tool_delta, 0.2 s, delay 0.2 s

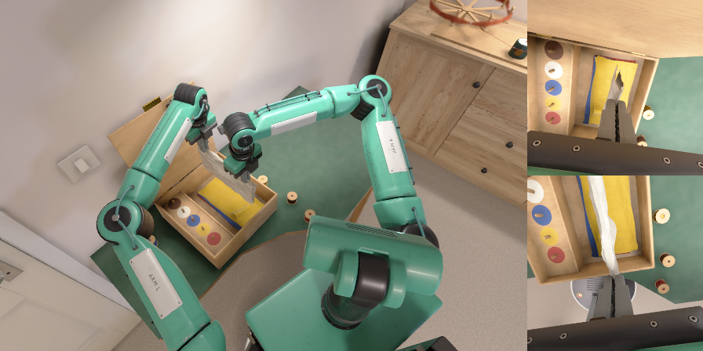R -71 761 528, 0 100 0, 65 0 76, 2. L -212 760 652, 0 100 0, 65 0 76, 2. Base. Camera 1019, -2 82 58, 100 2 0

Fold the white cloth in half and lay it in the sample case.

R501534519500500501498 L501537518500500501498 B500500500
